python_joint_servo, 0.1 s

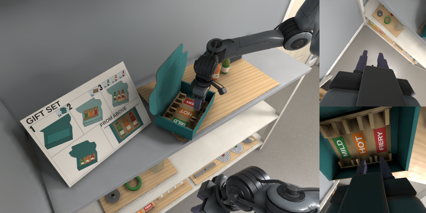R joints 5 12 -33 84 -54 -74 86, 346 -93 75, 1 1 -100, -2 -100 -1, 40. L joints -56 6 29 131 -45 -46 34, 177 360 197, 37 0 -93, 0 -100 0, 32. Torso joints 725. Base. Camera 163 609 841, 32 -59 -74, -88 -47 -1
right.servo_j([0.086, 0.217, -0.568, 1.461, -0.940, -1.288, 1.505])
right.gripper.move(0.040)
left.servo_j([-0.970, 0.096, 0.507, 2.285, -0.784, -0.798, 0.589])
left.gripper.move(0.032)
torso.move(0.725)
base.move(0.000, 0.000, 0.000)

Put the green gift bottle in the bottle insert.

right.servo_j([0.006, 0.202, -0.480, 1.664, -1.030, -1.410, 1.542])
right.gripper.move(0.048)
left.servo_j([-0.970, 0.096, 0.506, 2.285, -0.783, -0.799, 0.588])
